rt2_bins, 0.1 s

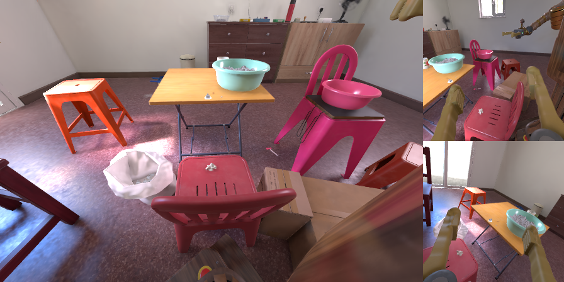R 217 -490 810, 96 26 -7, 26 -97 2, 100. L 458 66 791, -22 -97 -7, -95 20 23, 100. Camera 152 -50 790, 61 -46 -65, -59 -81 1

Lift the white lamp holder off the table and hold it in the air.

0 129 128 128 128 128 128 0 128 128 128 128 128 128 0
